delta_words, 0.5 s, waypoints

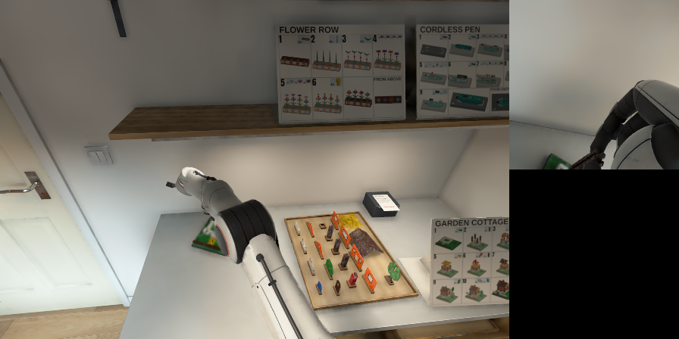R -185 727 796, 3 100 3, 35 -4 94, 2, tips 24 49 154, 26 81 156, 9 64 89, -15 61 79, -31 60 72. Base. Camera 823, 0 54 84, 100 0 0

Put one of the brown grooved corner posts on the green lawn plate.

R left 2 down 5 away 2 ccw 1 tipleft 1 close 2t501507498i501493496m500499500r500500500l501500500 B500500500
